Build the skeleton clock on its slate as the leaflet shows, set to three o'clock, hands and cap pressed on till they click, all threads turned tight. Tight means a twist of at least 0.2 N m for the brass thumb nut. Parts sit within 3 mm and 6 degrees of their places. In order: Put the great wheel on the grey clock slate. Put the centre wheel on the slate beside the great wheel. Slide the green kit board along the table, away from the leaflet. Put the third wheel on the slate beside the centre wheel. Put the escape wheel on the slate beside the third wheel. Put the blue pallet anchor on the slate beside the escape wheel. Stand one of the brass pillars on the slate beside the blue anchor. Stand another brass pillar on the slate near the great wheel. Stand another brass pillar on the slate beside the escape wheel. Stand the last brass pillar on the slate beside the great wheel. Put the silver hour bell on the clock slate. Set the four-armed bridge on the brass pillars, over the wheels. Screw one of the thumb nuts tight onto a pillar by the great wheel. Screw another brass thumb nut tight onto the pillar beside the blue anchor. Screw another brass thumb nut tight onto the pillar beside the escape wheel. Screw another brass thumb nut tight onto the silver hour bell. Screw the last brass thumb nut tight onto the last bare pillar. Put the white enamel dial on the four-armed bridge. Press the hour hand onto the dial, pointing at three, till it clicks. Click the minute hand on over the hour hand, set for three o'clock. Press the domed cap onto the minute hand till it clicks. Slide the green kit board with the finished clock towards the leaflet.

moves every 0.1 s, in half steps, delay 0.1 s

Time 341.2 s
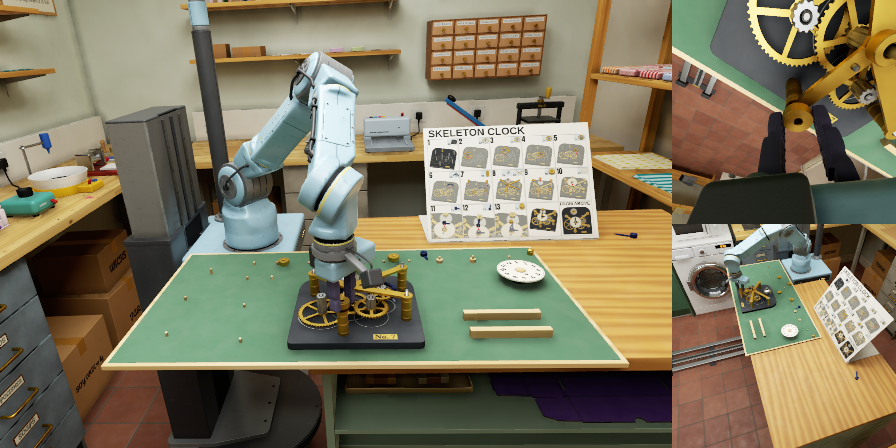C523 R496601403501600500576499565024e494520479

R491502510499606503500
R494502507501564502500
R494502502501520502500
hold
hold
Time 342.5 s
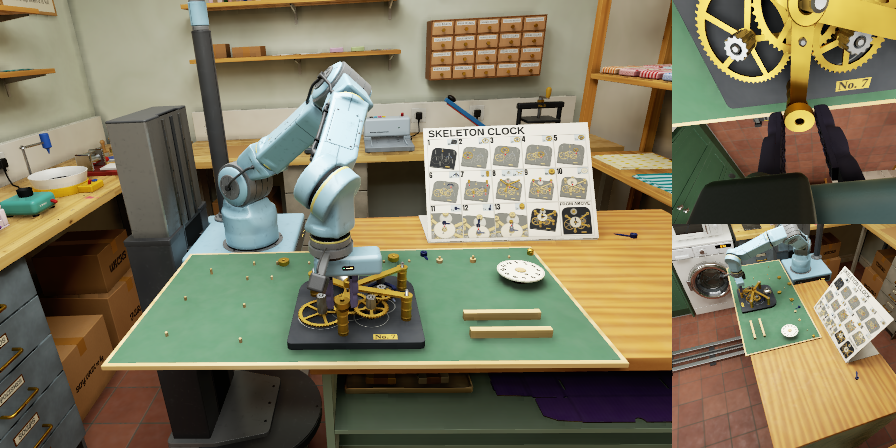C523 R494601405500600500600500505031e501525482

R505500485500386500500
R510500486500384500500
R513500489502384499500
R514498492501384497500
R516500496499384498500
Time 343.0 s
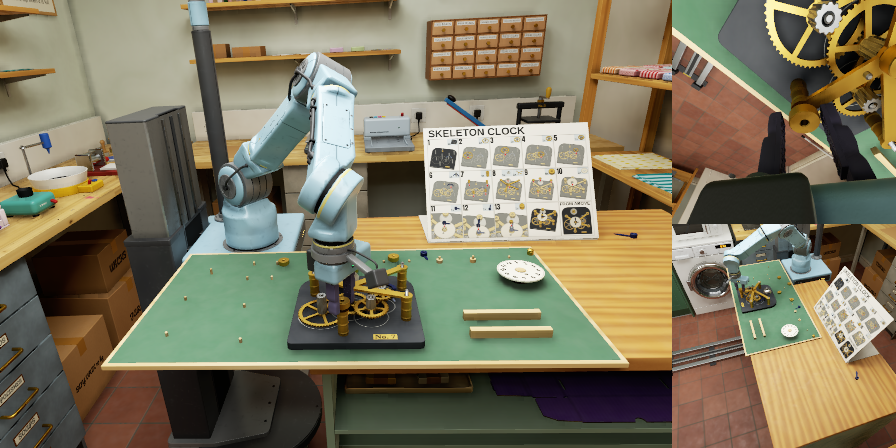C523 R495602402500600500549500587031e491520477

R517500500500384500500
R519500504500386500500
R515500507500386500500
R512500510500384500500
R511500513502386499500
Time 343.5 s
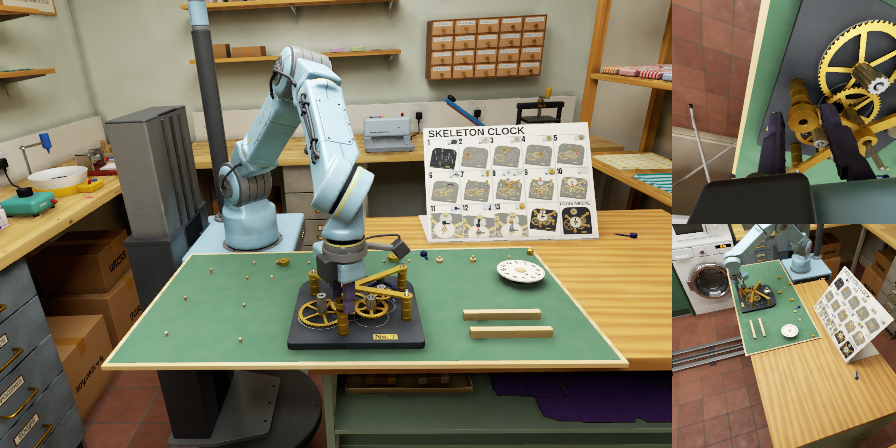C523 R500602402500600499444501583031e482516474

R508500514502382499500
R504500516500386500500
R502498516500386500500
R498500518500384500500
R493500515500382500500
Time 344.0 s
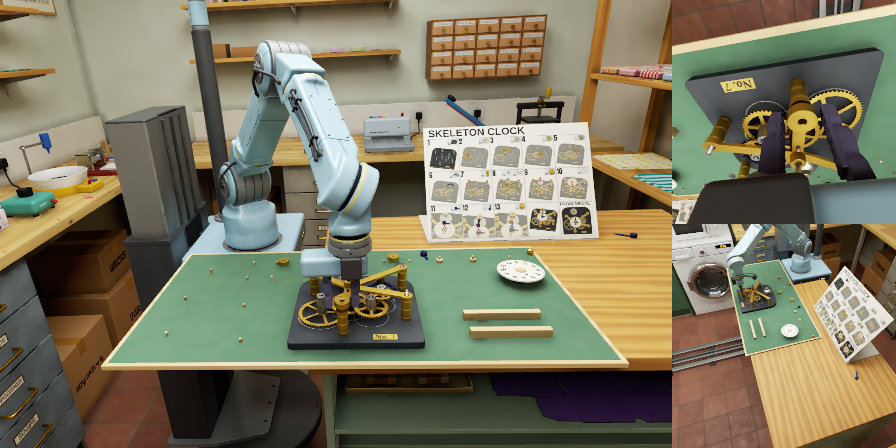C523 R501601406500600500401500489031e473512472

R490500514500384500500
R490500512502384499500e455492489
R486500509502386499500e453494488
R484498504499388498500
R485500501499388498500
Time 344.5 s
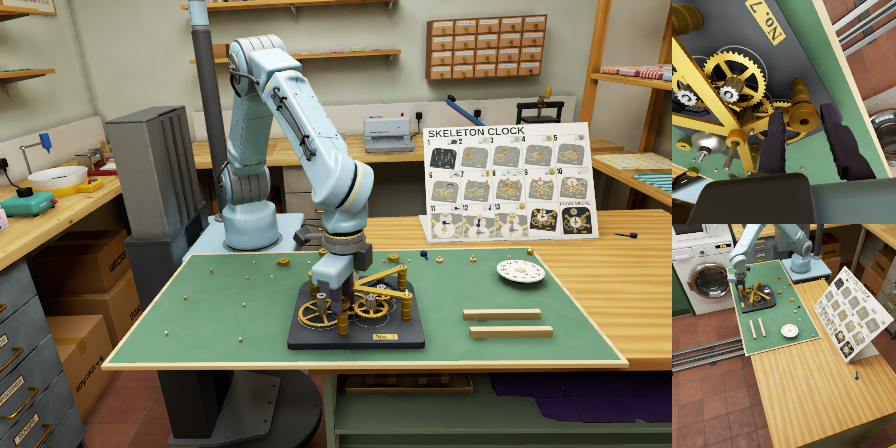C523 R498601409500600500465500406031e462509469

R484500497500392500500
R485500495500392500500
R488500492500392500500
R488500490500394500500
R491500488502394499500
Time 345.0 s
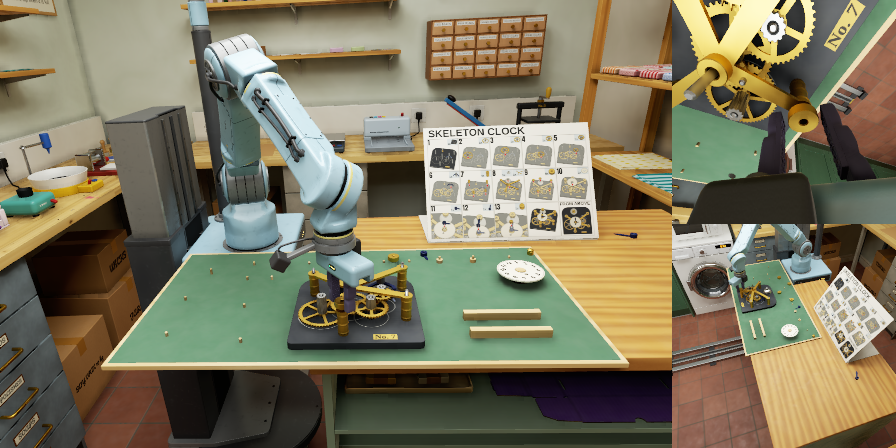C523 R495601408500600499563500423031e452510466

R495500487502396499500
R499500485500394500500
R503500486499394498500
R506500487500406500489e469526473
R506502493500442500500e463528471
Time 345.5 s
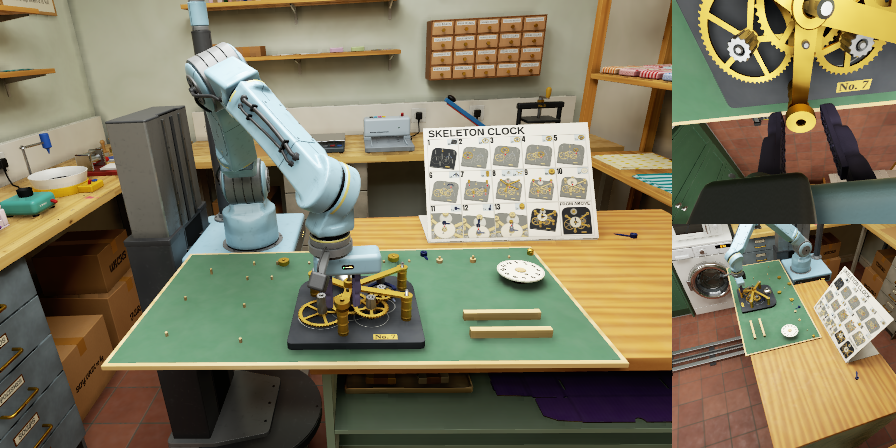C523 R494601405500600500599500512031e445514460

R503500497502474499500e468522478
hold
R502500499500498500492
hold
hold
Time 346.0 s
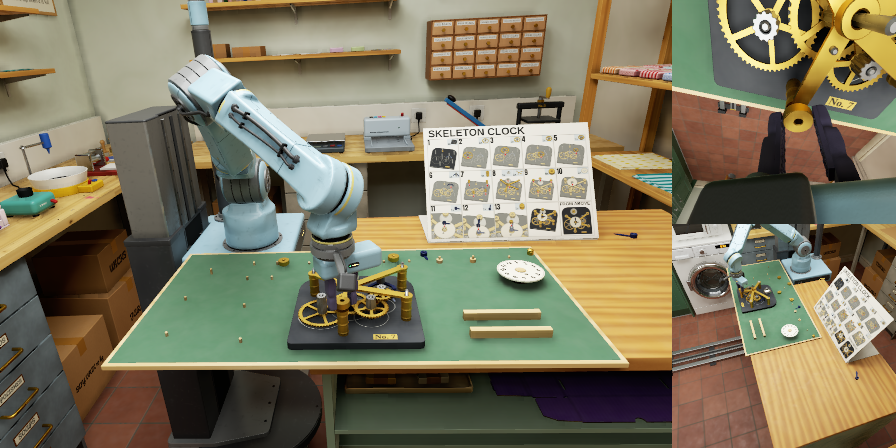C523 R494601404499600500592501540024e440519456

R502500499499502498500
hold
hold
R500500504500544500500
R497500510500588500500
R498500511500602500500e513484517
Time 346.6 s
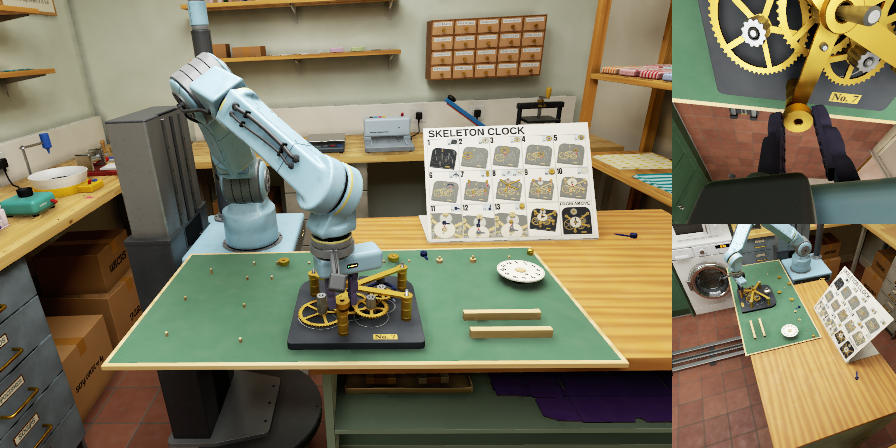C523 R494601404500600500598500518024e440518456

R501500513500602500500
R502502512500604500500
R504502511500604500500
R506502511500602500500
R508502510501604502500
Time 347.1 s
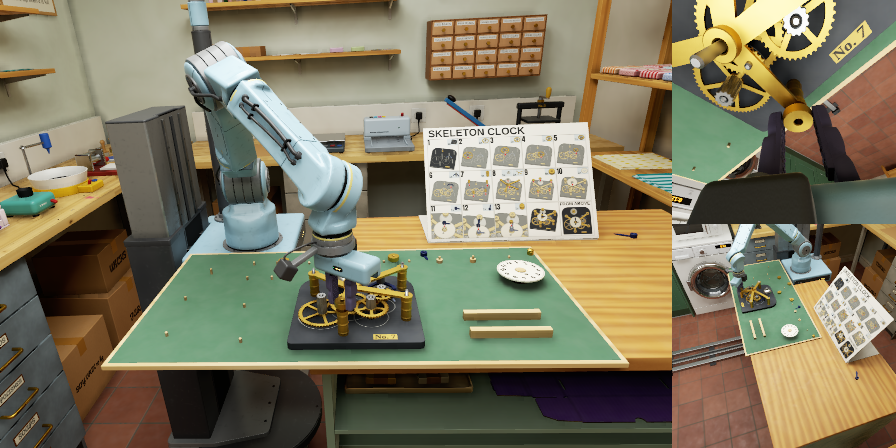C523 R495601407500600500570500429024e446513461

R510502509501606502500e529490515
R511502507501608502500e528492513
R510502505501606502500
R511502502501606502500
R513502499500612500500
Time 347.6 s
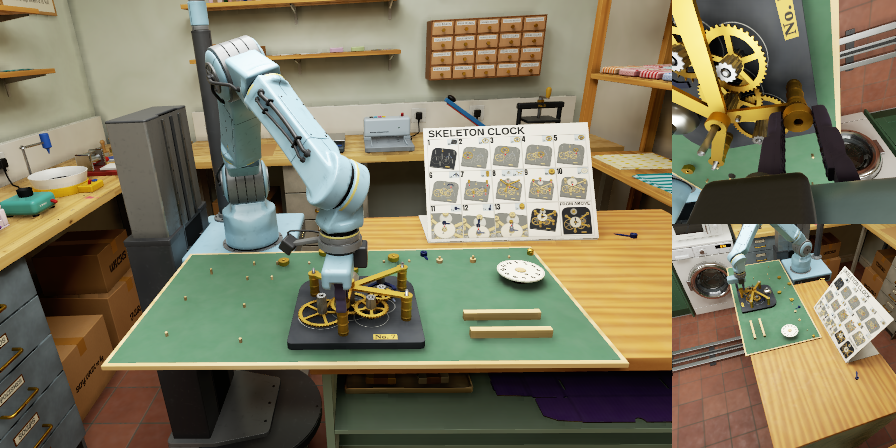C523 R498601408500600499478499402024e454511465

R512502498500614500500
R511502494503614501500
R508502493503614501500
R507502491500616500500e532508505
R505502490500618500500
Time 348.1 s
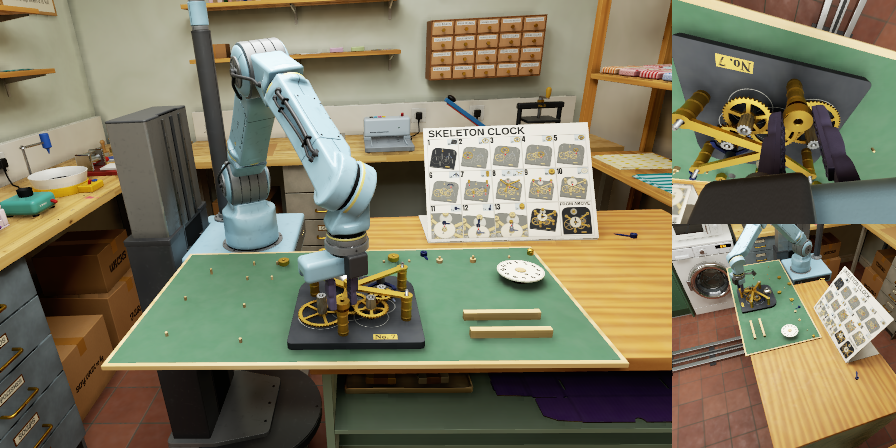C523 R500601406500600499404500472024e464511468

R502502489500618500500
R498502488500618500500
R496502489500618500500
R492502490500620500500
R490504491500618500500
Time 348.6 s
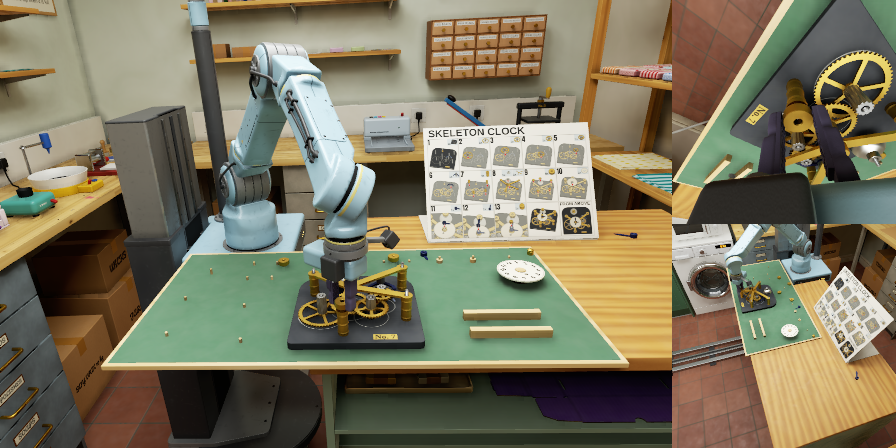C523 R499601403500600499434500575024e473513471

R489504493500616500500e526508505
R488504496500616500500
R487504499500618500500
R485504501501618502500
R486504503501618502500
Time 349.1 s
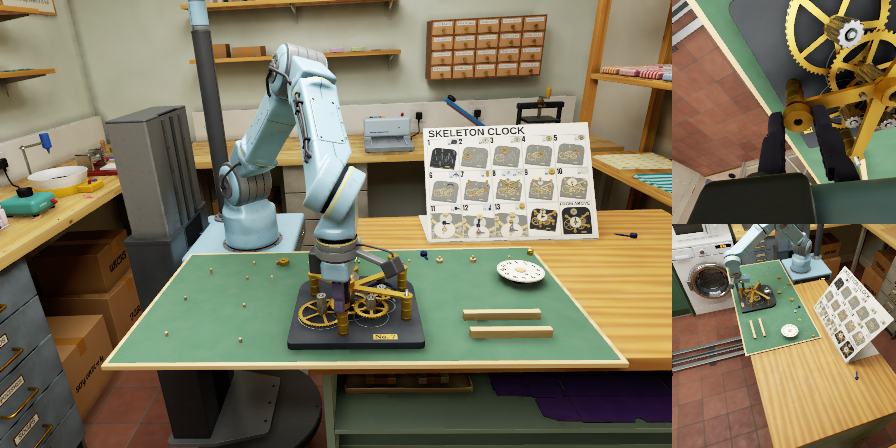C523 R496601402500600500538500592024e481515474

R487504505499616503500
R488504509499618503500e535510519
R491504510499618503500
R493502509499592503500
R495502504499546503500
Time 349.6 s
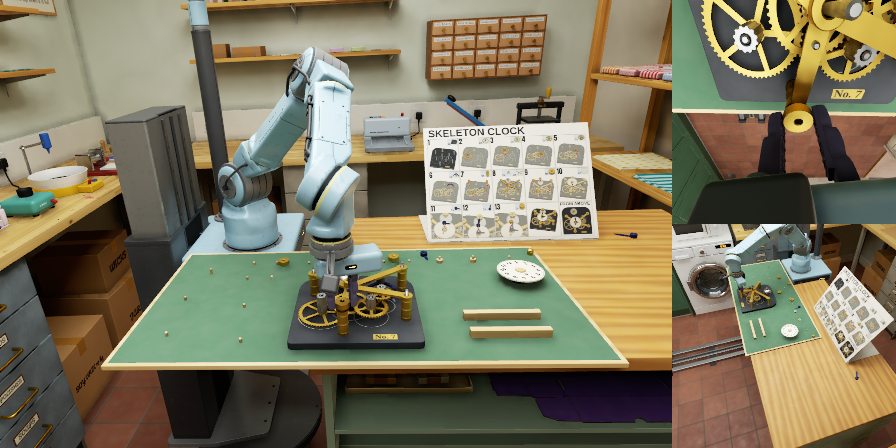C523 R495601405501600500600499510024e491518479

hold
hold
R500500500500500500500
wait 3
R497502497500492500510
R494502496501480502507
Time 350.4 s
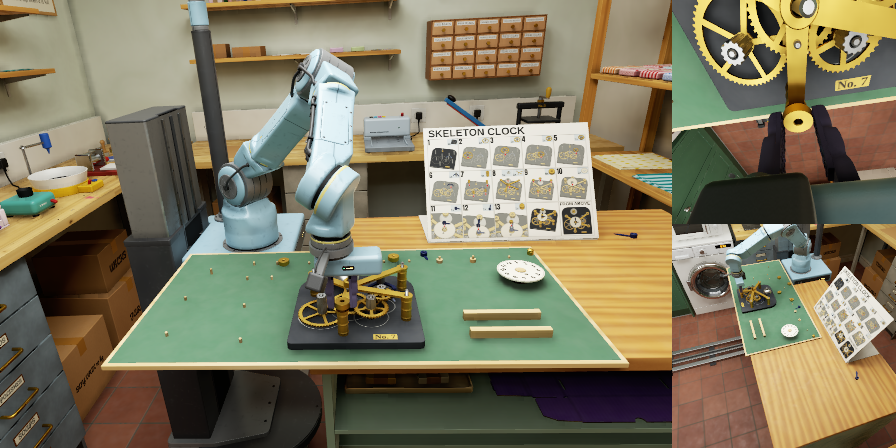C523 R495601405501600500600499498024e493519480

R495502491501444502500
R494504485500404500500
R498504484500384500500
R502504482500382500500
R510502488500382500500
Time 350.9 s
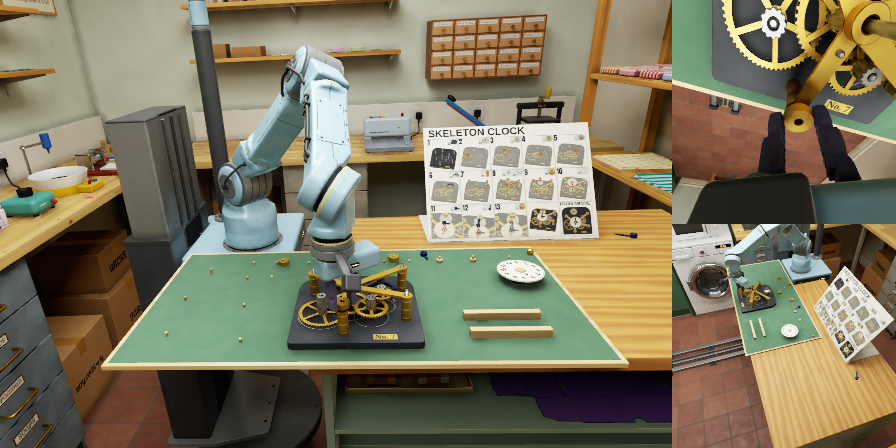C523 R495602403500600500582500557028e487517476

R514498492500386500500
R518498495500384500500
R517500500499386498500e464492484
R517500504501382497500
R514500508502386499500
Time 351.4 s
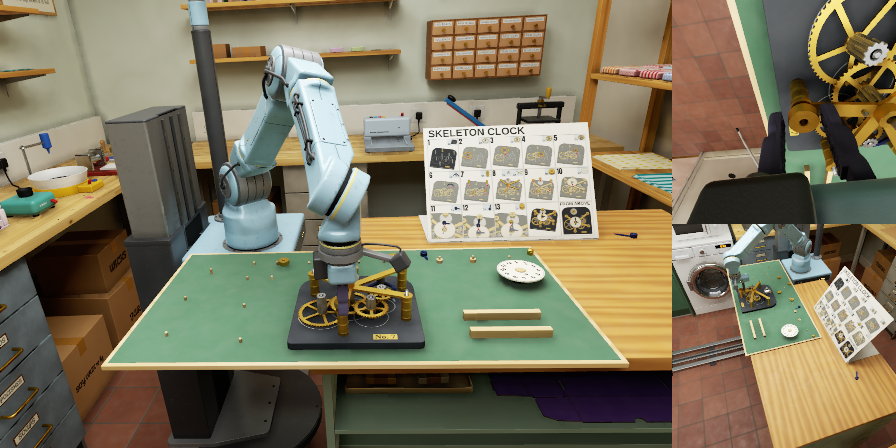C523 R498602401500600499485501599031e478515472

R514500510500386500500
R511500513500384500500
R508498514500382500500
R506500517500382500500
R503500518500384500500
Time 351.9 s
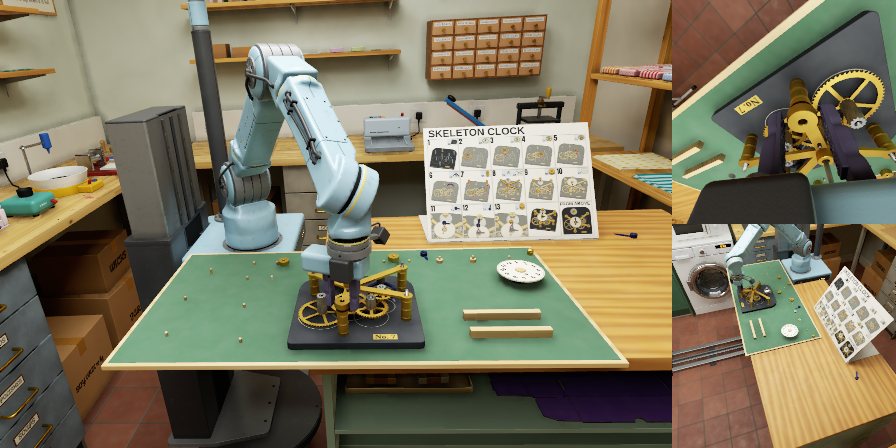C523 R501602404500600500405500532031e470513469

R497500516500384500500e460492491
R493500515500386500500
R490500514500386500500
R490500512502386499500
R486500508502390499500
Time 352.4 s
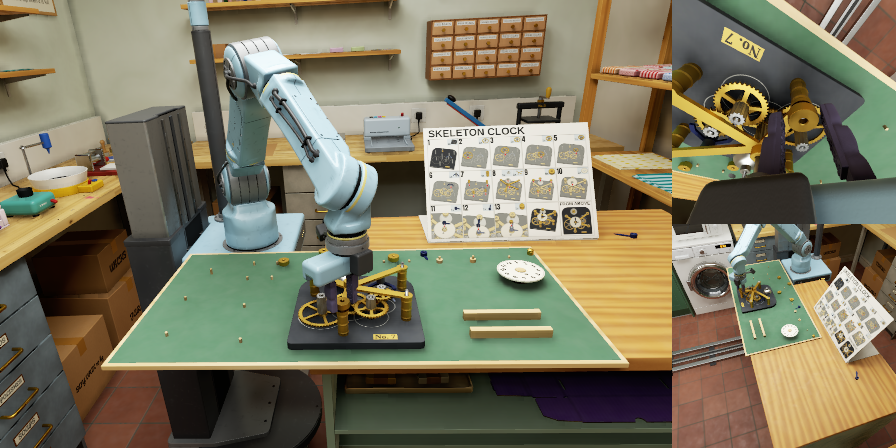C523 R500602408500600499429499430031e461510467

R484500504500390500500
R485500501499392498500
R485500499499390498500
R483500496500394500500e459508483
R487500494500394500500
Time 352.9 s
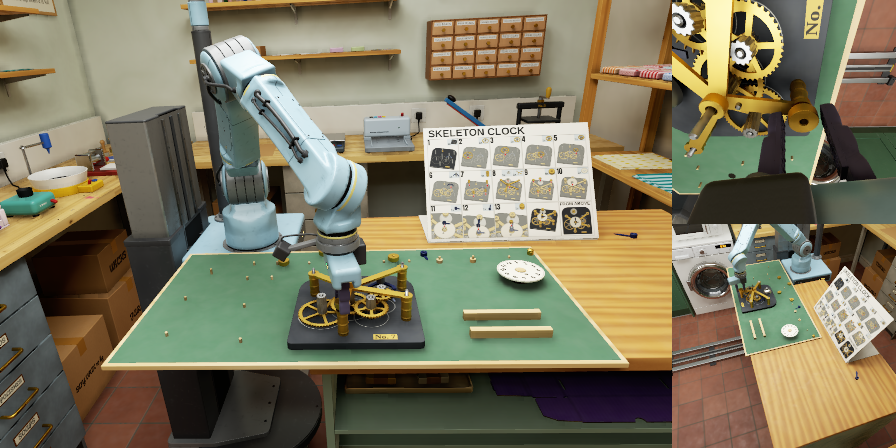C523 R496602409500600499525499403031e451511465

R489500489500396500500
R491500488500398500500
R495500487500400500500
R497500486500400500500
R503500486502400499500e476524477
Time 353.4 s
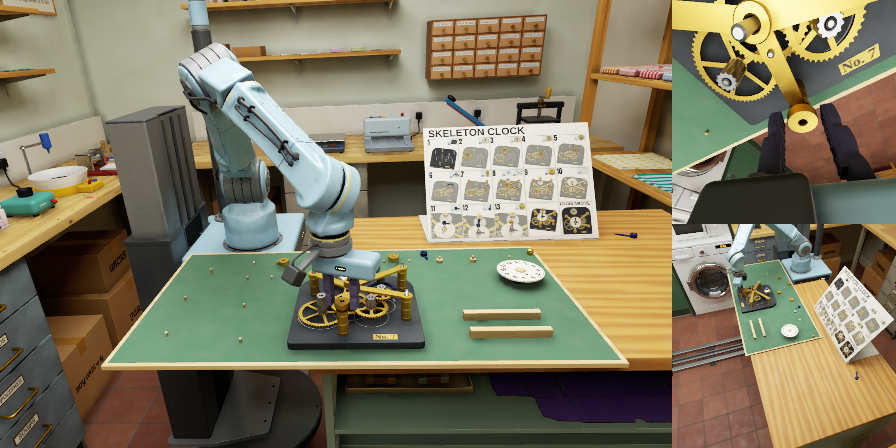C523 R493602406500600499595500468031e443514460

R506500487502402499489e465536469
R505500490500430500500e469532473
R503500497500466500500e484516487
R502500499500486500500
R502500499500496500491
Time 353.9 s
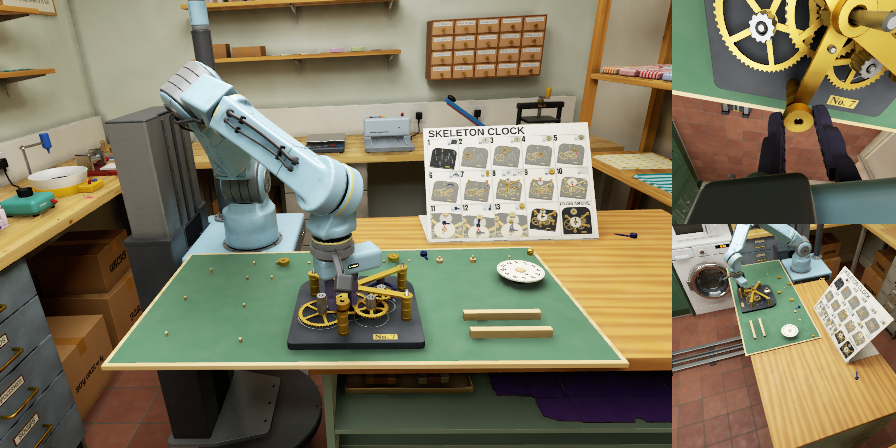C523 R494602404500600500593500538025e436521453

hold
hold
R498500505500544500500e511486513
R497500510500588500500
R498500511500602500500e526472524
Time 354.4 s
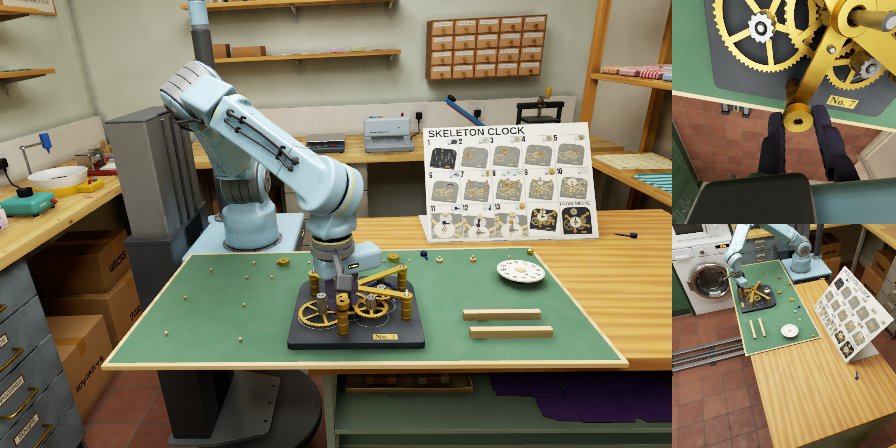C523 R494602404500600500596500528024e437520454

R501500513500600500500
R502500512500602500500
R505500513500602500500
R507500512501602502500
R509500512501604502500
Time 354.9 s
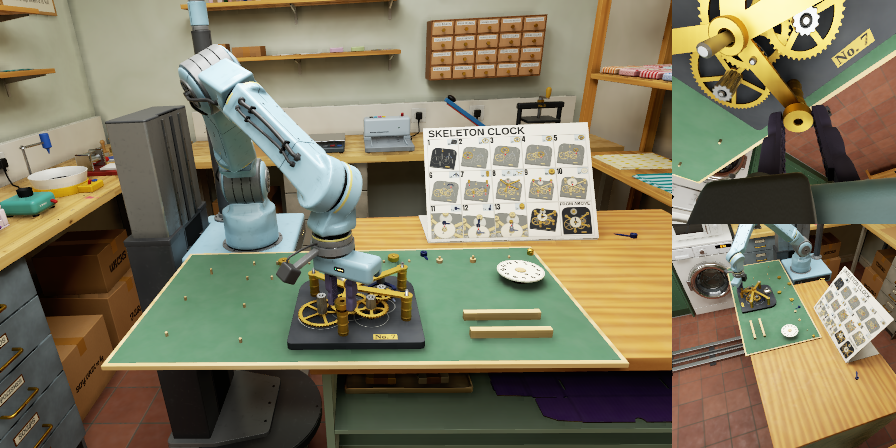C523 R495602407500600500577500436024e444514460

R510502509501608502500e527490515
R511502507501606502500
R512502504501606502500
R513502501500608500500
R513502499500612500500
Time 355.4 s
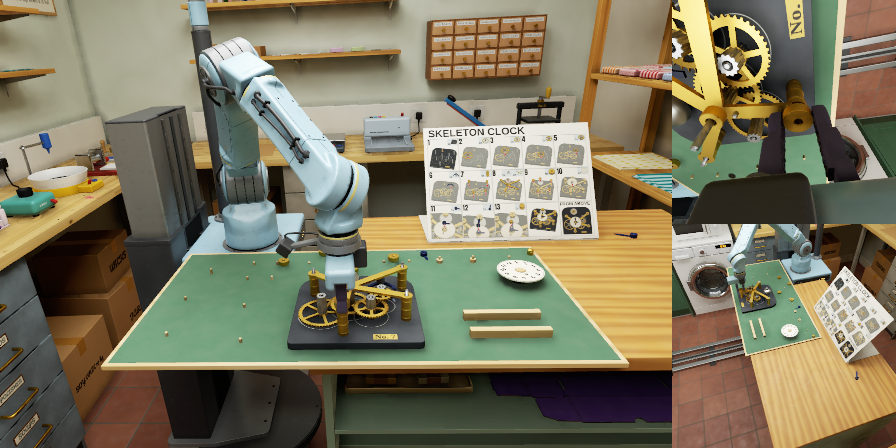C523 R497602408500600499488499401024e452511464

R512502498500612500500
R511502494502612499500e532504505
R510502492503616501500e531506503
R507502491503616501500
R504502488500618500500
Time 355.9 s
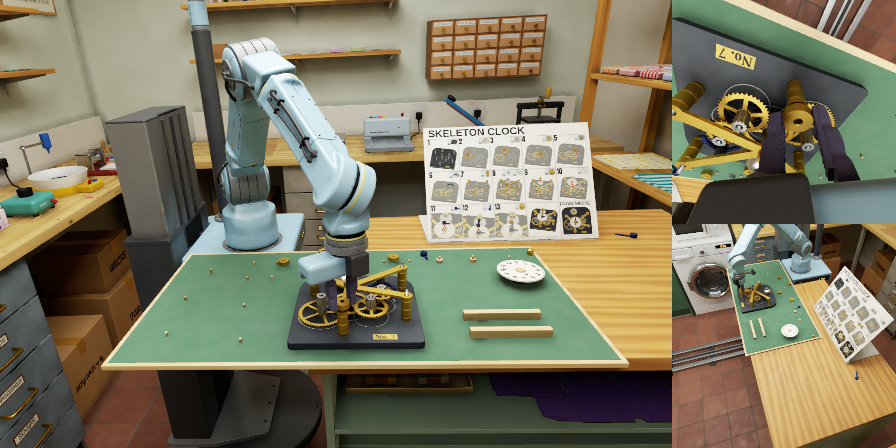C523 R500602406500600499407500462024e462511467

R501502487500616500500
R499502487500616500500
R495502487500618500500
R493502488500618500500e527508505
R490502491501618502500e526508505
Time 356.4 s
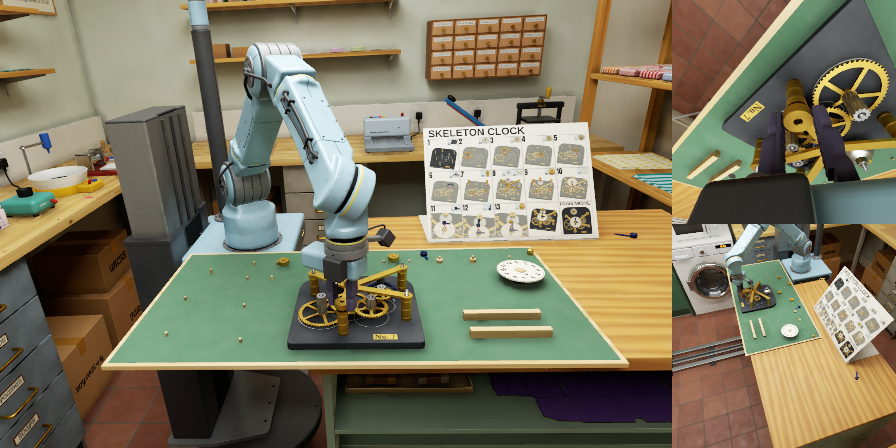C523 R500602403500600500425500567024e471513470

R488502492501616502500
R487502494500616500500
R484502497498620501500
R485502501498620501500
R484502504499618503500
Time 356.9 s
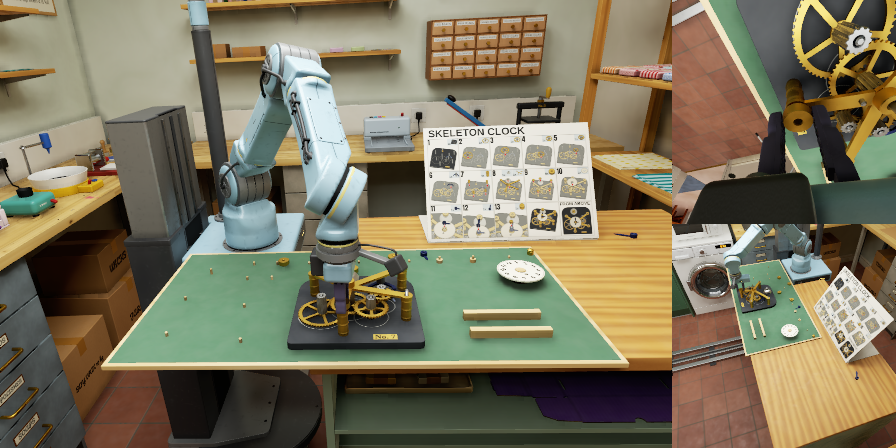C523 R497602402500600500527500596024e479514473

R485502506501616502500e532508516
R488502509499618503500e532508518
R491502510499618503500
R493502509499592503500
R495502504499544503500
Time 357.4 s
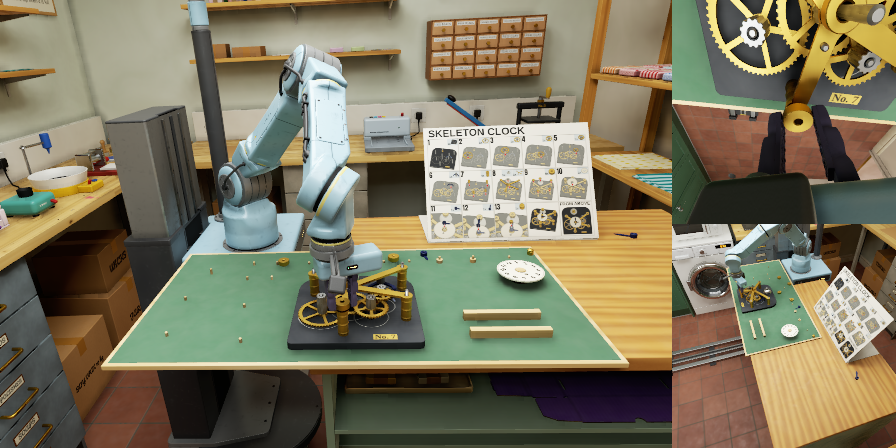C523 R495602405501600500598499518024e489516478

hold
hold
R495502498501494502510
R494502496501480502507
R495502493500442500500
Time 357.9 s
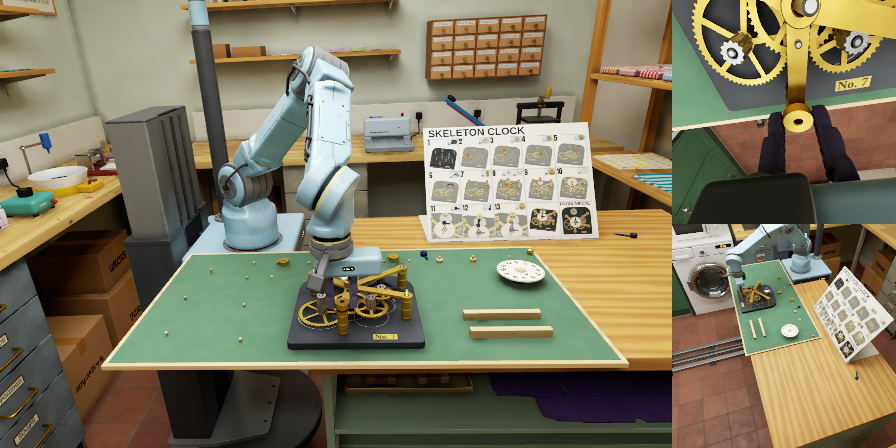C523 R494602405500600500600500499026e491517479

R500502489500404500500
R503500486500388500500
R510500486500384500500
R513500489500384500500
R514500492500384500500
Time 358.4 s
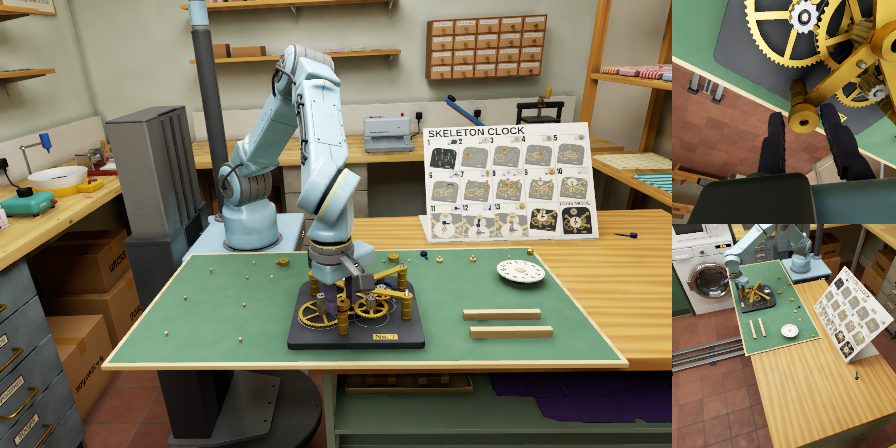C523 R495602402500600500567500574031e483515474

R516500496502384499500e463494482
R517500500502384499500e463496482
R516500503500384500500
R517500506500384500500
R514498510502384499500
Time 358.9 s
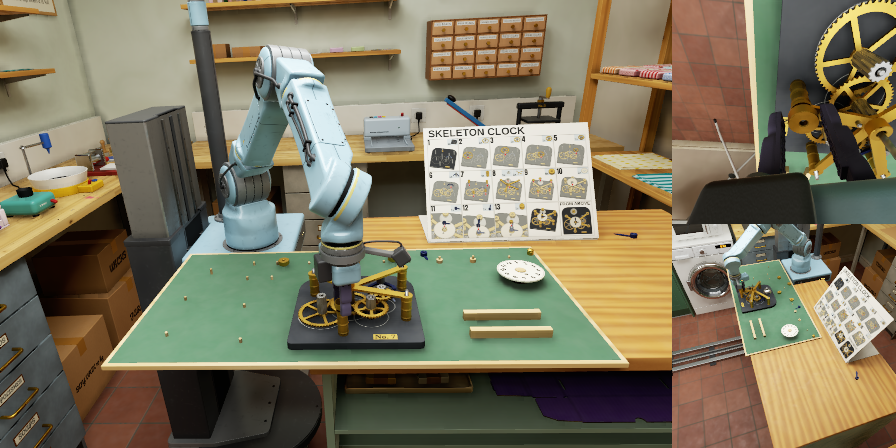C523 R499602401500600500464500593031e474514470

R511500513502386499500
R508500516500386500500
R505500518499382498500
R500500517500382500500e460492491
R497500516500386500500e462494491
